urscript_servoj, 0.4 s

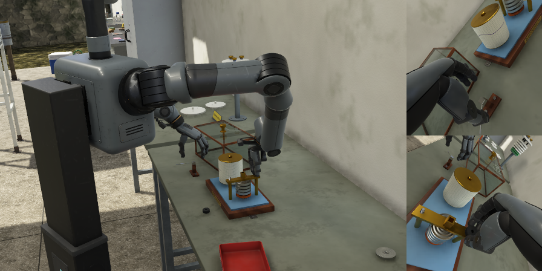R joints 83 63 -126 99 -7 3 93, 538 -138 129, 1 0 -100, 58 82 0, 17, tips 17 27 124, 25 61 125, 6 59 125, -13 41 58. L joints 32 66 -58 102 76 -34 -16, 549 224 92, 0 -1 -100, -62 78 -1, 68, tips 17 -4 124, 27 -89 125, 6 -89 125, -16 -88 121. Torso joints 831. Base. Camera -630 -1216 837, 61 71 -34, 74 -67 -6
servoj([1.4570, 1.0989, -2.1911, 1.7302, -0.1150, 0.0511, 1.6214]) # right
rq_move(211) # right
set_thumb([0.017, 0.027, 0.124]) # right
set_index([0.025, 0.061, 0.125]) # right
set_middle([0.006, 0.059, 0.125]) # right
set_ring([-0.013, 0.041, 0.058]) # right
servoj([0.5557, 1.1435, -1.0081, 1.7772, 1.3190, -0.5900, -0.2816]) # left
rq_move(74) # left
set_thumb([0.017, -0.004, 0.124]) # left
set_index([0.027, -0.089, 0.125]) # left
set_middle([0.006, -0.089, 0.125]) # left
set_ring([-0.016, -0.088, 0.121]) # left
set_torso([0.831])
set_base([0.000, 0.000, 0.0000])

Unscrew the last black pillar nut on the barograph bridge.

servoj([1.4007, 0.9081, -2.0858, 1.2762, -0.3142, 0.8622, 1.1324]) # right
rq_move(250) # right
set_thumb([0.019, 0.048, 0.118]) # right
set_index([0.024, 0.050, 0.121]) # right
set_middle([0.006, 0.049, 0.120]) # right
servoj([0.5555, 1.1464, -1.0072, 1.7817, 1.3168, -0.5913, -0.2776]) # left
rq_move(75) # left
set_ring([-0.016, -0.089, 0.121]) # left
set_torso([0.829])
set_base([0.000, 0.000, 0.0005])
